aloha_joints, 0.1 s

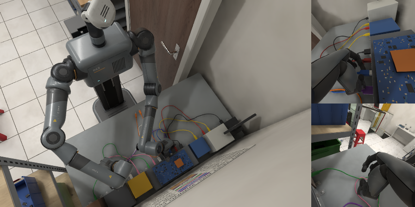R joints 73 52 -87 69 -94 104 12, 530 -281 126, 16 -20 -97, -91 -41 -6, 10, tips 17 28 107, 26 65 109, 6 44 75, -13 40 66. L joints 41 -1 -38 55 -3 -105 157, 619 100 39, 35 0 -94, 35 -93 13, 0, tips 12 -35 107, 25 -59 110, 6 -45 63, -14 -43 56. Torso joints 766. Base. Camera 674 -149 1342, -26 25 -93, 53 84 7
[0.709, -0.017, -0.665, 0.962, -0.057, -1.835, 2.748, 0.00, 0.012, -0.035, 0.107, 0.025, -0.059, 0.110, 0.006, -0.045, 0.063, -0.014, -0.043, 0.056, 1.270, 0.904, -1.520, 1.206, -1.635, 1.819, 0.211, 0.10, 0.017, 0.028, 0.107, 0.026, 0.065, 0.109, 0.006, 0.044, 0.075, -0.013, 0.040, 0.066, 0.766, 0.000, 0.000, 0.000]

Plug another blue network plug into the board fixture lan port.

[0.731, -0.025, -0.664, 0.923, -0.049, -1.820, 2.750, 0.00, 0.023, -0.062, 0.089, 0.023, -0.032, 0.087, 0.006, -0.045, 0.063, -0.013, -0.043, 0.056, 1.270, 0.899, -1.520, 1.195, -1.635, 1.819, 0.206, 0.11, 0.017, 0.028, 0.108, 0.025, 0.065, 0.108, 0.006, 0.044, 0.075, -0.013, 0.041, 0.066, 0.766, 0.000, 0.000, 0.000]
